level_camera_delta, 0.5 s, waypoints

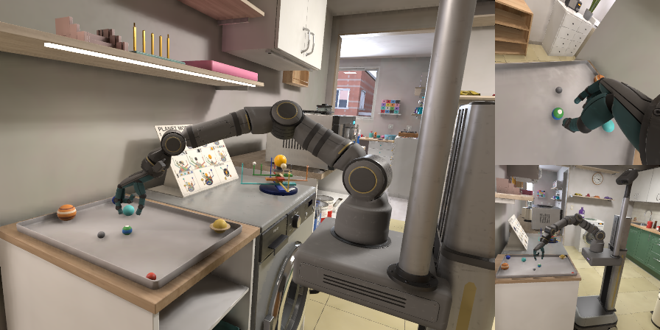R -301 282 762, 0 99 -17, -100 1 5, 22, tips 12 16 104, 13 63 105, 6 37 63. Base. Camera 348, 1 18 98, 100 -5 0

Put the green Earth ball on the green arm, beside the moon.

R498526493499499501501t500500500i500499500m500500500 B500500500
